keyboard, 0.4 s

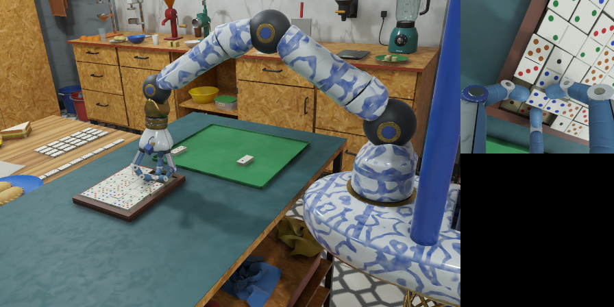R -231 522 977, -11 99 -12, -84 -3 54, 27, tips 0 -20 131, 20 9 132, -20 10 133. Base. Camera 546, -2 42 91, 100 5 0

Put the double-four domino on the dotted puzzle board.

> a1 z11 thumb 0 -6 2 index 9 6 2 middle -8 5 2
